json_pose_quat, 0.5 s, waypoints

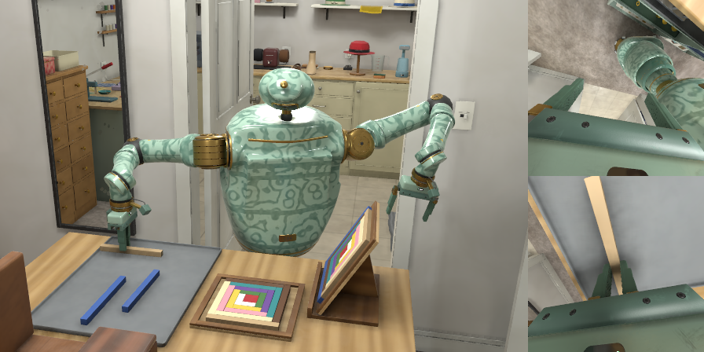R 158 -516 30, -1 0 -100, 92 -39 0, 16. L 259 361 111, -22 -15 -96, -21 -96 19, 110. Base. Camera 1760 -455 806, -92 21 -33, 22 98 2
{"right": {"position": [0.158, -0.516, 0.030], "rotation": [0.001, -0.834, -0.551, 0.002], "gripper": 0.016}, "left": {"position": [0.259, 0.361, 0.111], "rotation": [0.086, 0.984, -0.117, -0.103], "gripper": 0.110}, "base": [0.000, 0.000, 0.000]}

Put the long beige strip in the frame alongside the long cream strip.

{"right": {"position": [0.163, -0.511, 0.056], "rotation": [0.001, -0.825, -0.566, 0.002], "gripper": 0.009}, "base": [0.000, 0.000, 0.001]}
